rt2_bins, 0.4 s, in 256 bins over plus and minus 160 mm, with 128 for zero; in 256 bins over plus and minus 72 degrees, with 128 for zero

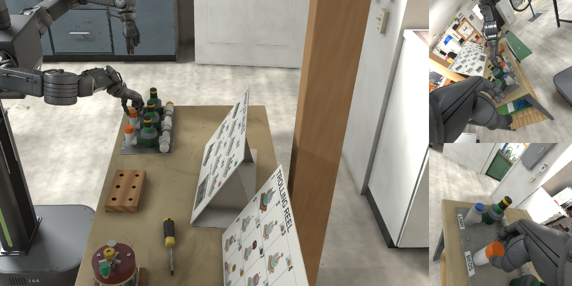R 481 -37 85, 0 0 -100, 82 58 0, 23, tips 13 20 104, 21 56 106, 5 56 105, -8 36 47, -18 35 43. L 443 281 203, 1 0 -100, -26 97 0, 31, tips 13 -17 105, 20 -61 105, 6 -61 105, -9 -34 55, -18 -32 50. Base. Camera 745 -1588 995, 3 82 -56, 100 -3 1

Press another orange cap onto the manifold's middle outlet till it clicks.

0 128 127 124 128 128 128 228 128 128 128 128 128 128 128 128 128 128 128 128 128 128 128 128 128 128 128 128 128 156 128 128 128 128 128 128 128 128 128 128 128 128 128 128 128 128 128 128
